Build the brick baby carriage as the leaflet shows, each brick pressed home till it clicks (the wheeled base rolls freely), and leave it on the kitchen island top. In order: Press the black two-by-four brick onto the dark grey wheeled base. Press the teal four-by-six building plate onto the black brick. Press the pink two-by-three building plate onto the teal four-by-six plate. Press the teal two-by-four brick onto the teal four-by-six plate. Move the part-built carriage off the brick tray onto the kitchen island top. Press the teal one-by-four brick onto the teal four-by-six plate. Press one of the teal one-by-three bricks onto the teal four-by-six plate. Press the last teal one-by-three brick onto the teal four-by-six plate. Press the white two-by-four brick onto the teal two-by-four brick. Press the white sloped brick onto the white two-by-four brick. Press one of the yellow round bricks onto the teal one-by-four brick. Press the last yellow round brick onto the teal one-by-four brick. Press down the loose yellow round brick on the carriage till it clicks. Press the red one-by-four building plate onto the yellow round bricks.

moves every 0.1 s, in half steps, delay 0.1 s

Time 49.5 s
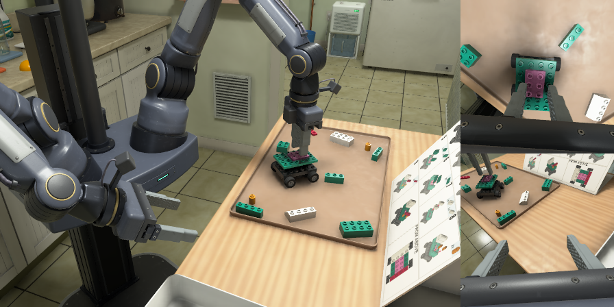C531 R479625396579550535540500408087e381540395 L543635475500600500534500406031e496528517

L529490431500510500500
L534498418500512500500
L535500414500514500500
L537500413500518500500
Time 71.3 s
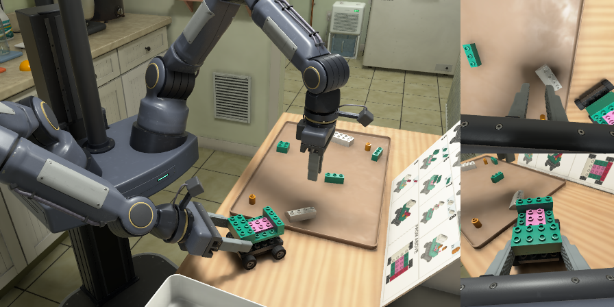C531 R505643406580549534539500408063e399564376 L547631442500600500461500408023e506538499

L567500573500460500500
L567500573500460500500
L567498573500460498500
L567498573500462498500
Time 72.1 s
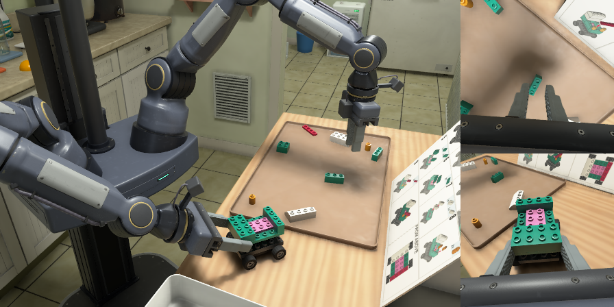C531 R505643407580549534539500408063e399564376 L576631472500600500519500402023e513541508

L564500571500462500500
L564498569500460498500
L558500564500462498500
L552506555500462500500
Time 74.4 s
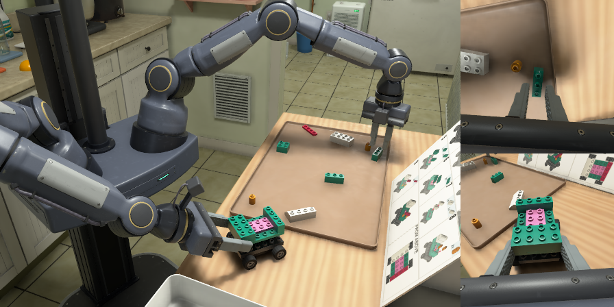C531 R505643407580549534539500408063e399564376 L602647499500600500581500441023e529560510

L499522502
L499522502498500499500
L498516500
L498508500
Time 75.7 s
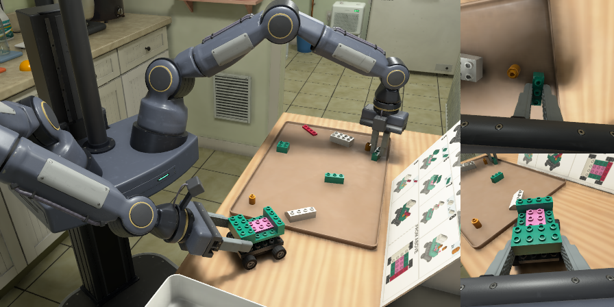C531 R505643407580549534539500408063e399564376 L602652499500600499581500441014e531563510

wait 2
L495492497
L490484494
L480466484
L467448473
L451432458502502500500
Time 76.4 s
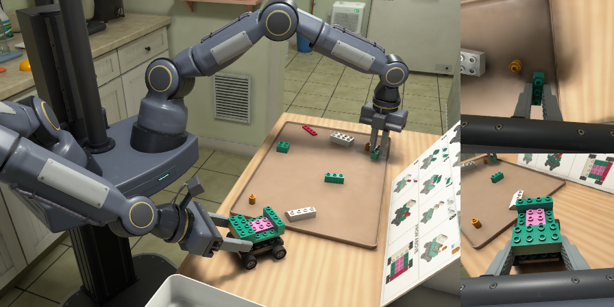C531 R505643407580549534539500408063e399564376 L600649498500600499581500441014e529560510

L440426448502504500500
L435432443500506500500
L432440440500508500500e452450499
L432462440500510502500e460462497
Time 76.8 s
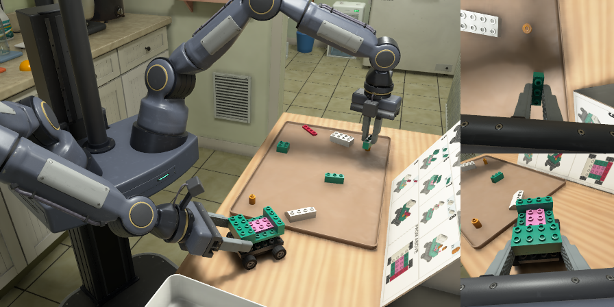C531 R505643407580549534539500408063e399564376 L589635487501600500579499439014e519547507

L432480440500510502500
L432492440500512500500
L432496440500514500500
L430498441498516500500
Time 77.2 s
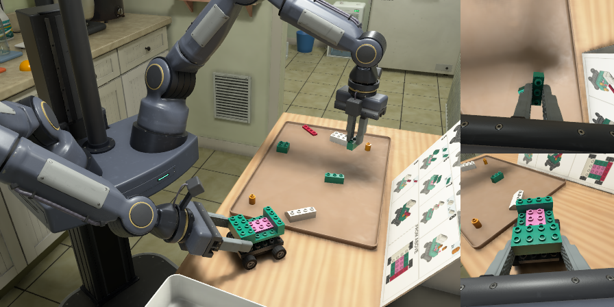C531 R505643407580549534539500408063e399564376 L575630474501600500575500433014e510539506

L430498439499518502500
L433498442500518502500
L432498440500518500500
L432498440500518500500
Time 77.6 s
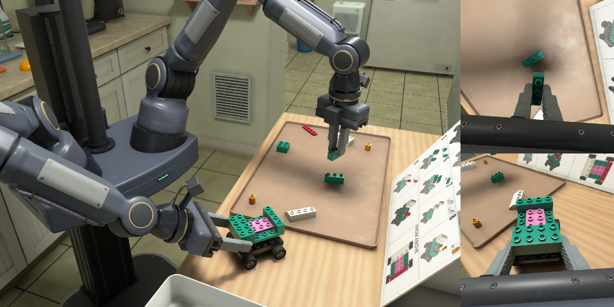C531 R505643407580549534539500408063e399564376 L561629461500600500566500425014e505535503

L433498442500518500500
L433500442500518500500
L432500440500516500500
L432500440500514500500
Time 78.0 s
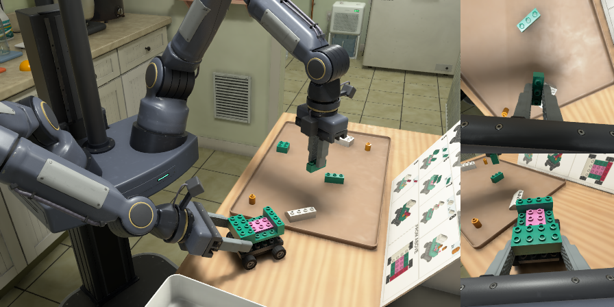C531 R505643407580549534539500408063e399564376 L547629448500600500555500416014e500533499

L432498440500514500500
L433498442498514500500
L432498440498512500500
L432500440500510500500
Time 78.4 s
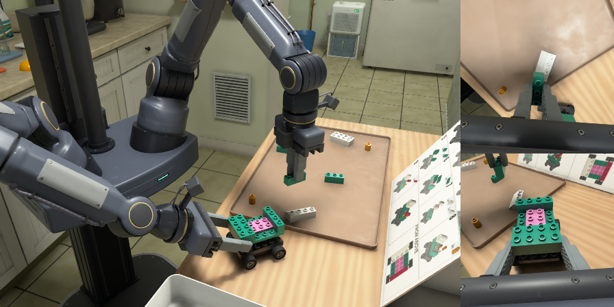C531 R505643406580549534539500408063e399564376 L532629435500600500546500411014e495533494

L433500442500508500500
L435498443
L440498448500504500500
L453498460
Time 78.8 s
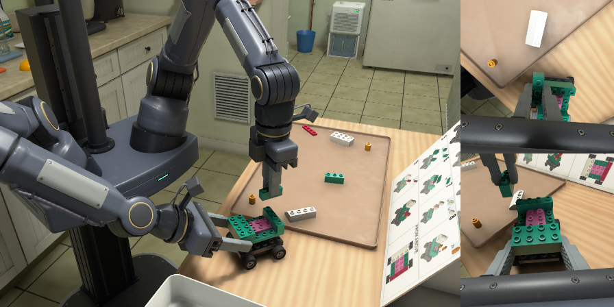C531 R505643406580549534539500408063e399564376 L518629423500600500541500409014e490534486

L467500473
L482502486
L491506496
L498508500
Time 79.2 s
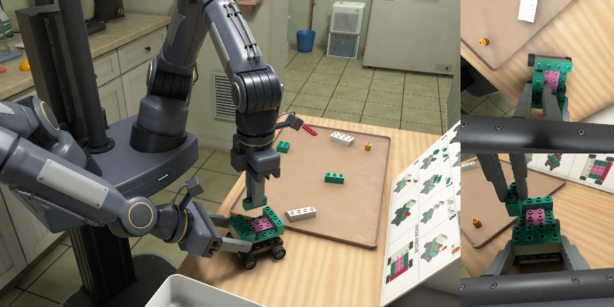C531 R504643406580549534539500408063e399564376 L511630416501600501540500408014e487535482

L499508502
L500506502
L500504502
L500502502
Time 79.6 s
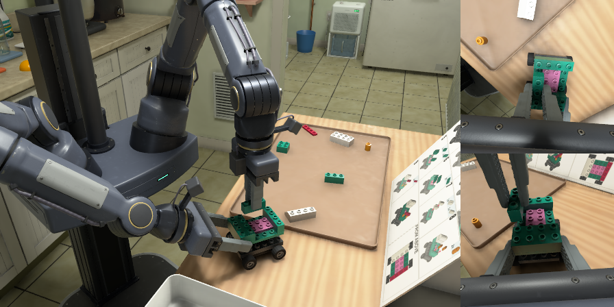C531 R505643406580549534539500408063e399564376 L511631415500600500540500408014e487536481

hold
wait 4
L501500504
hold
hold
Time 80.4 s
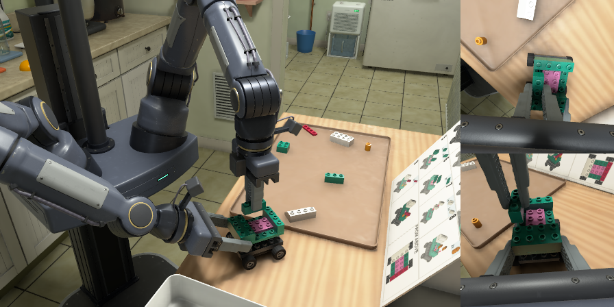C531 R505643406580549534539500408063e399564376 L511632416500600500540500408014e487536481

hold
L501502504
L501508504
L501510504
L499508502
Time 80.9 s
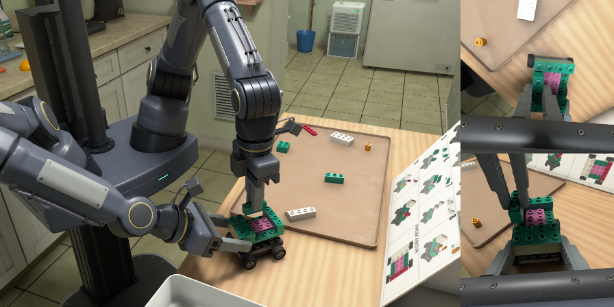C531 R505643406580549534539500408063e399564376 L511633416500600500540500408014e488536481

L499504502
L499504502
hold
hold
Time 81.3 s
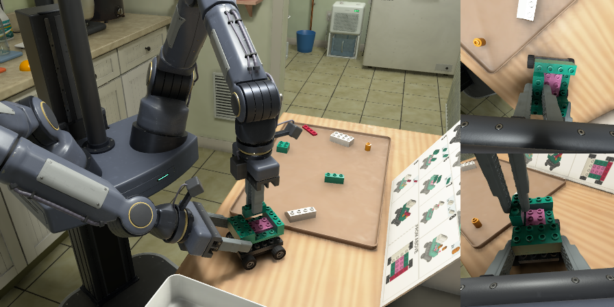C531 R504643406580550534539500408063e399563376 L511634416501600500540500408014e488536480

L498500500
hold
hold
hold
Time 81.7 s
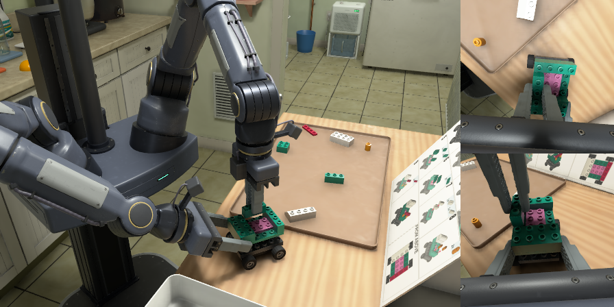C531 R505644406580549534539500408063e399564376 L511634416500600500540500408014e488537480

hold
L500500502
hold
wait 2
L499504502
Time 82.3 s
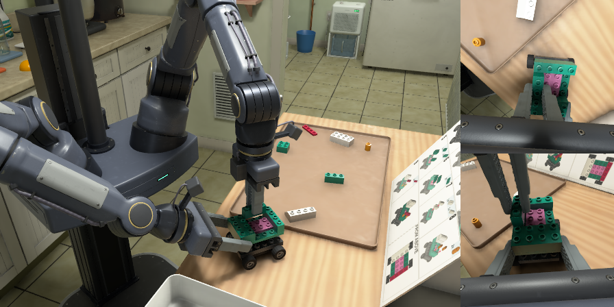C531 R505643406580549534539500408063e399564376 L511635416500600500540500408014e488537480

L499510502
L499514502
L499512502
L500510502
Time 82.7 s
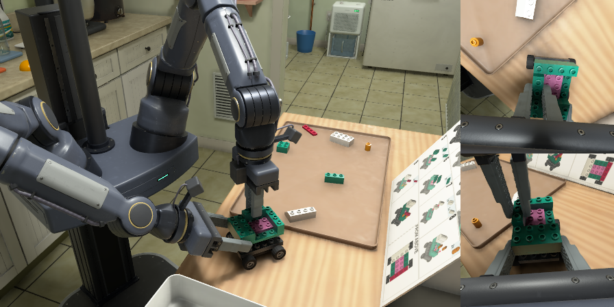C531 R505643406580549534539500408063e399564376 L511637416500600500540500408014e488537479

L500508502
L500508502
L499508502
L500512502
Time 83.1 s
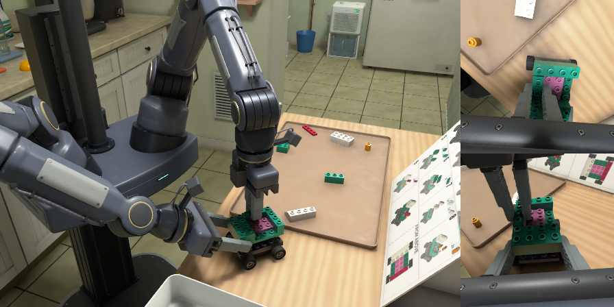C531 R504644406580550534539500408063e399563376 L511638416500600500540500408014e488538478

L500514502
L500514502
L500516502
hold
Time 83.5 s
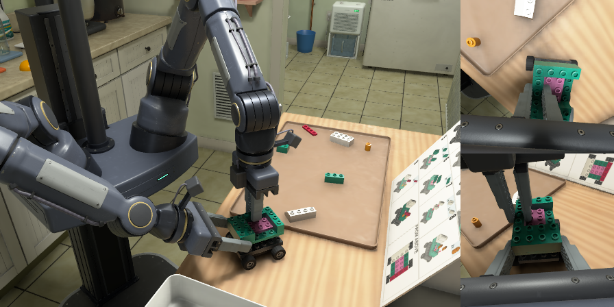C531 R504644406580549534539500408063e399564376 L511639416500600500540500408014e489538478

hold
hold
L500512502
L500506502
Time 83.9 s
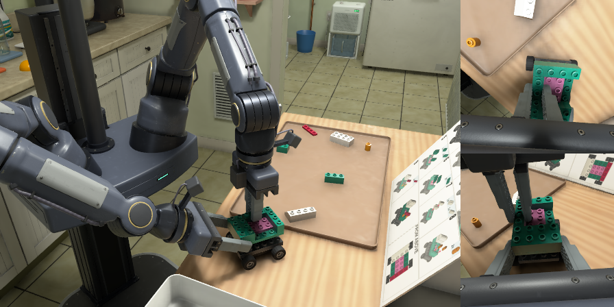C531 R504644406580549534539500408063e399564376 L511639416500600500539500408014e489538478

L499502502
L499500502500500500512
L499498502
hold
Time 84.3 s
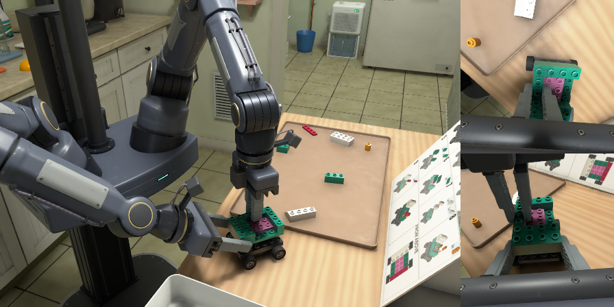C531 R504644406580549534539500408063e399564376 L511639416500600500540500408014e488538478

hold
L500496502
L500488502
L501478504
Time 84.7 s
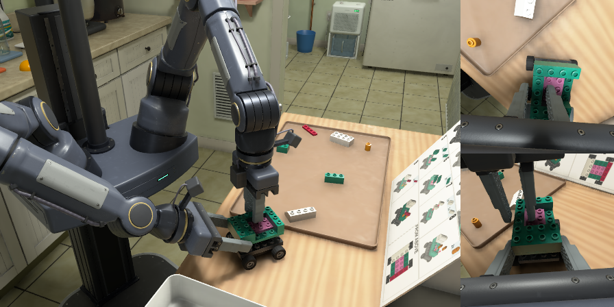C531 R505644406580549534539500408063e399564376 L511639416500600500539500408026e488538478

L504462507
L511452514500502500504
L528462530500506500500
L547482551500510500500
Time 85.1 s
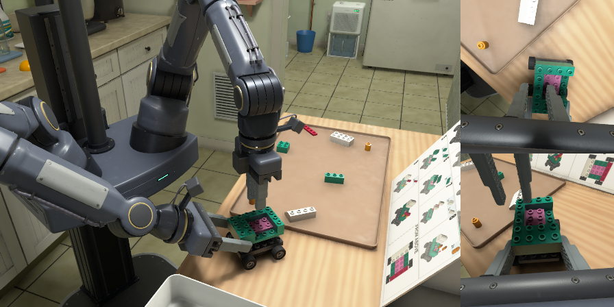C531 R504644406580549534539500408063e399564376 L513630418500600500538500408026e488535482

L565494567500516500500
L573498573500522500500
L576500577500528500500
L576500577500530500500
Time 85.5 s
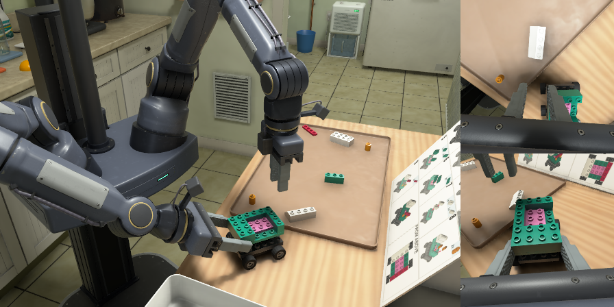C531 R505644406580549534539500408063e399564376 L527629431500600500526500403030e493533491

L574500577500530500500
L576498578500532500500
L574498577500532500500
L574500577500530500500
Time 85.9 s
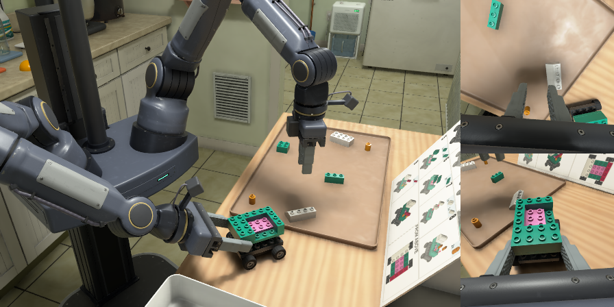C531 R505644406580549534539500408063e399564376 L543629448500600500503500400030e500533501

L576512577500528500500
L573526573502524500500
L565548567502518500500
L552562553500512500500
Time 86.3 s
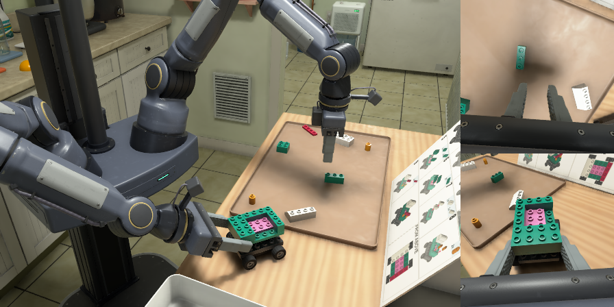C531 R505644406580549534539500408063e399564376 L559633463500600500484500401030e506535508

L533560535500508498500e538530503
L517550519
L504532507
L499516502500500500500
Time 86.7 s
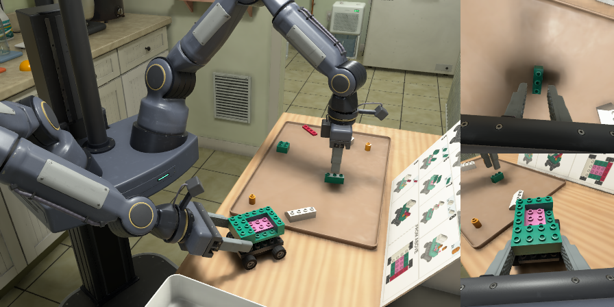C531 R505644407580549534539500408063e399564376 L565645470500600500479500402030e514541509

L498504499
hold
hold
hold
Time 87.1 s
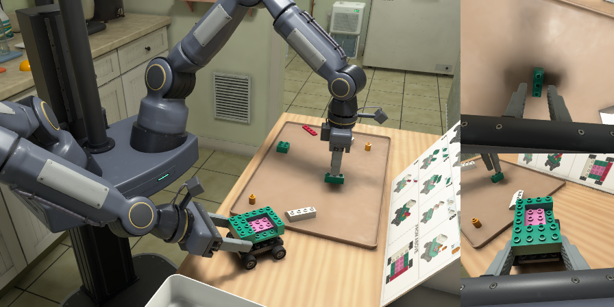C531 R505644407580549534539500408063e399564376 L565647470500600500479500402030e514542509

hold
hold
hold
hold
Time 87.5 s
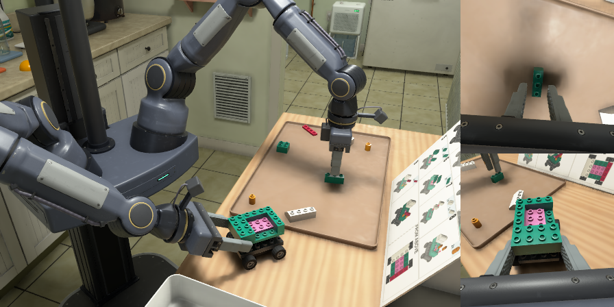C531 R505644407580549534539500408063e399564376 L565647470500600500479500402030e514542508

hold
hold
L498508500
L500516500
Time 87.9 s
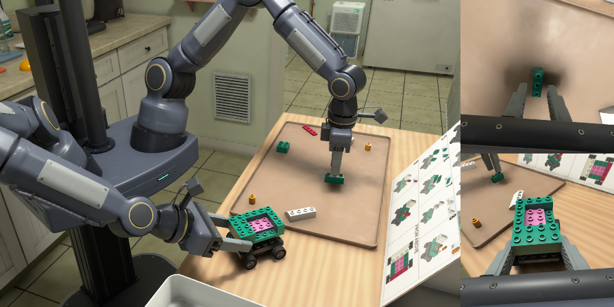C531 R505644407580549534539500408063e399564375 L565647470500600500479500402030e514542508

L500522500
L500522500
L500516500
L499508502
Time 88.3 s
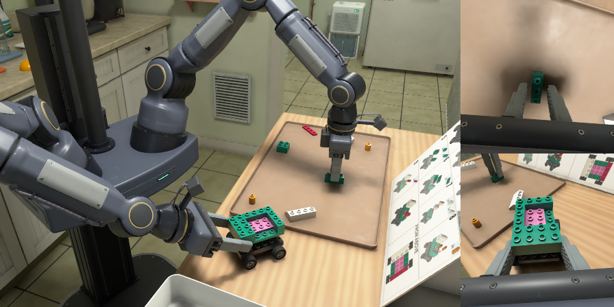C531 R505644407580549534539500408063e399564375 L565652469500600500479500402030e516544507

hold
hold
hold
L500500500500500500470
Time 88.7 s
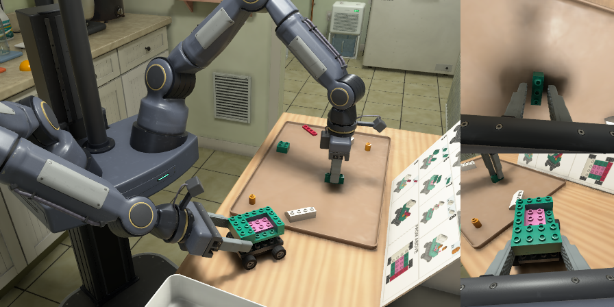C531 R505644407580549534539500408063e399564376 L565652470500600500479500402030e517545507

hold
hold
hold
hold
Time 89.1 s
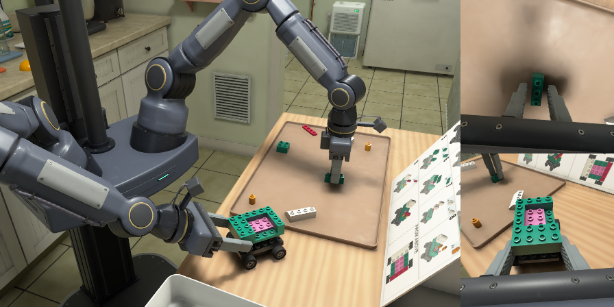C531 R505644407580549534539500408063e399564375 L566652469500600500479500402023e517545507

hold
hold
hold
hold
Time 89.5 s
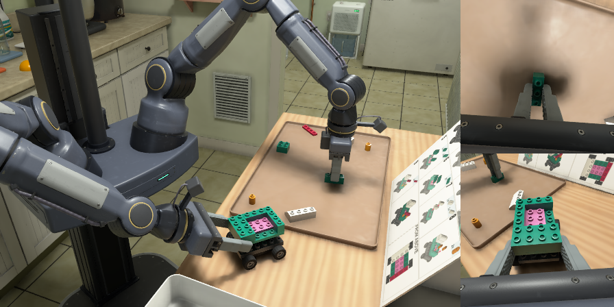C531 R505644407580549534539500408063e399564375 L566652469500600500479500402014e517545507

hold
L496492499
L492486494
L484468483500498500500
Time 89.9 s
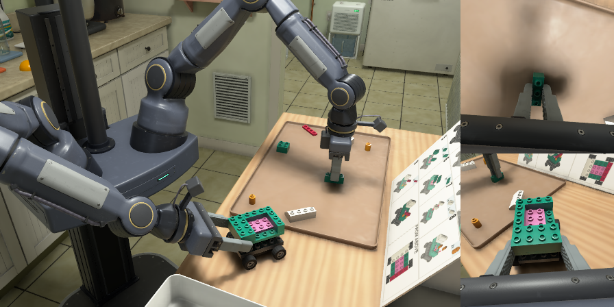C531 R505644407580549534539500408063e399564376 L565651469500600500479500402014e516545507

L474452469500496500500
L462438453500492500500
L454430443500488500500
L447432434500484500500
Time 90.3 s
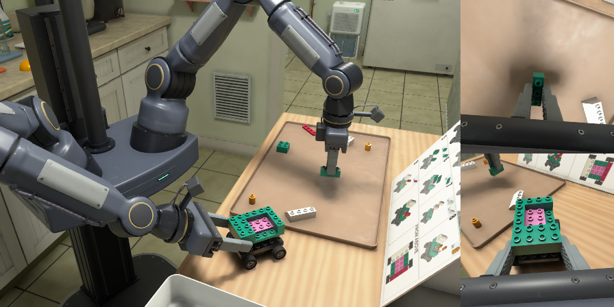C531 R505644407580549534539500408063e399564375 L559641461500600500483500401014e512540506

L445440433500482500500
L445458431500480500500
L447476432500478500500
L447490432500476500500
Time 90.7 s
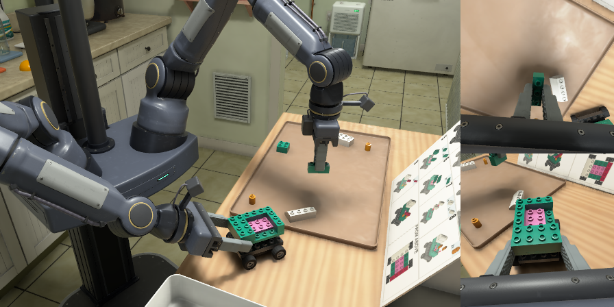C531 R505644406580549534539500408063e399564375 L548630447500600500497500400014e504536502

L445498433500474500500
L445500433498474500500
L445500433498476500500
L447498434498476500500
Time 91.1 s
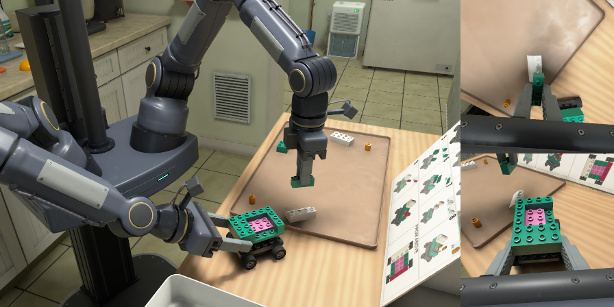C531 R505644406580549534539500408063e399564376 L537630432500600500516500401014e499536493

L445498431500476500500
L447500434500480500500
L447500434500482500500
L450498436498486500500
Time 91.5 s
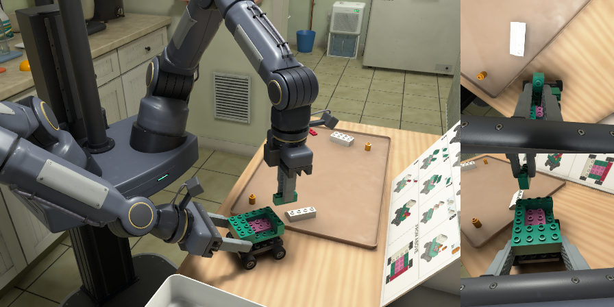C531 R505644406580549534539500408063e399564376 L525630417500600501532500405014e494538483

L454498443498490499500
L465498457500492498500
L474500469500494500500
L486504485
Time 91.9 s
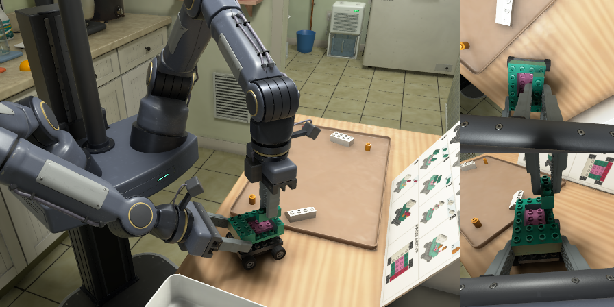C531 R504644406580549534539500408063e399564376 L517630406501600500539500408014e489541474

L495506495
L498506500
L500508502
L501506504
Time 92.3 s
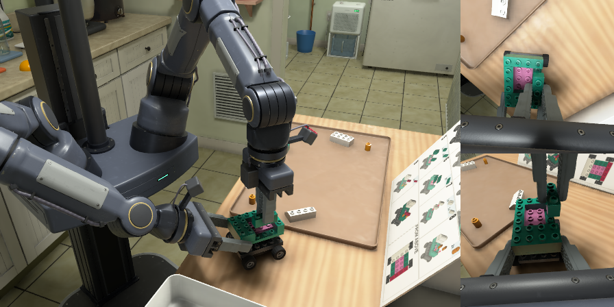C531 R505644406580549534539500408063e399564376 L515631404500600500539500408014e489543472

L501504504
hold
hold
hold
hold
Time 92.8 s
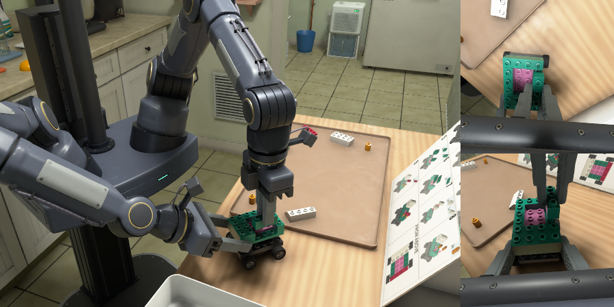C531 R505644406580549534539500408063e399564376 L516632405500600500539500408014e489543472

hold
hold
L501498504
hold
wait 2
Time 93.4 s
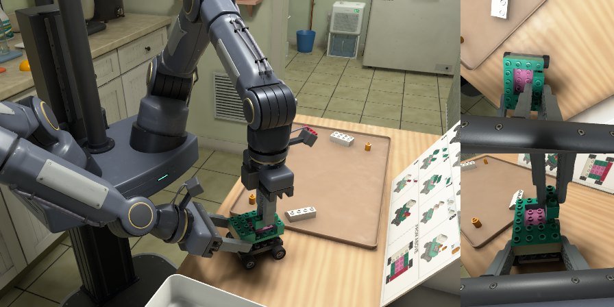C531 R505644406580549534539500408063e399564376 L516632405500600500539500408014e489543472

L499504502
L499510502
L500510502
L500508502
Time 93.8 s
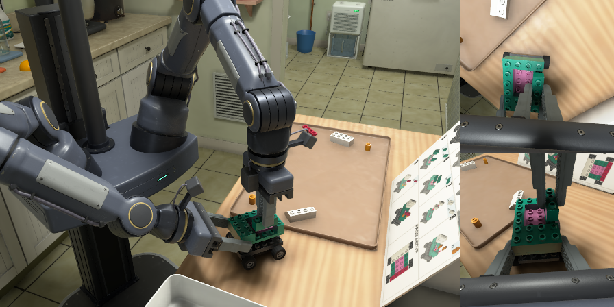C531 R505644406580549534539500408063e399564376 L516633405500600500539500408014e489543472

hold
L499504502
hold
hold
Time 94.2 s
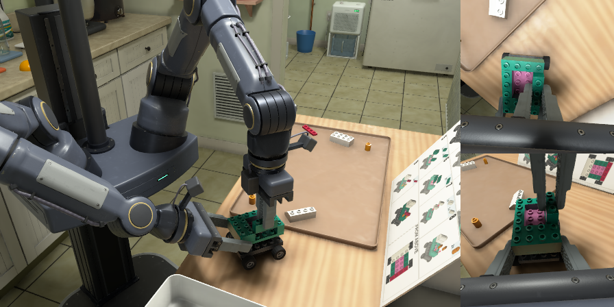C531 R505644406580549534539500408063e399564376 L516635405500600500539500408014e489543471

hold
L500504502500498500500
L500510502
L500512502
L499512502
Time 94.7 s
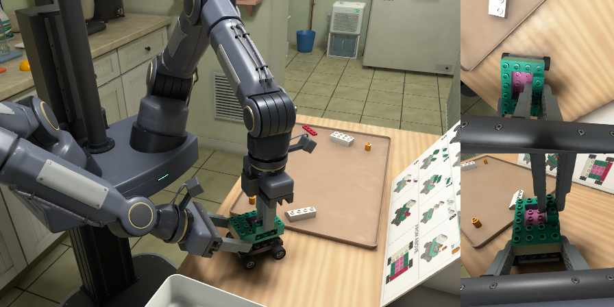C531 R505644406580549534539500408063e399564376 L516636405500600500540500408014e489544471

L499510502
L499508502
L501506504
L500508502
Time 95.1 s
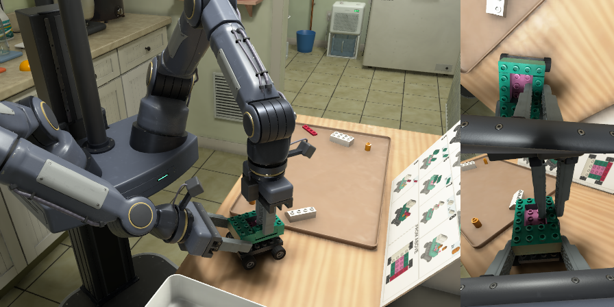C531 R504644406580549534539500408063e399564376 L516638405500600500540500408014e490545470

L500512502
L500516502
L500516502
L501518504
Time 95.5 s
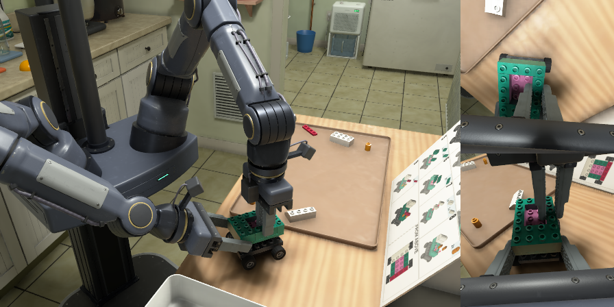C531 R504644406580549534539500408063e399564376 L516639405500600500540500408014e490545470

hold
hold
hold
L501514504
